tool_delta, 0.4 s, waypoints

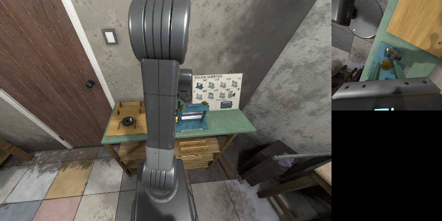R 98 494 521, 0 100 0, -57 0 82, 36. Base. Head -5 44. Camera 684, 0 70 71, 100 0 0

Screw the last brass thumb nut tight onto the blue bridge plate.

R500500500500500404500 B500500500
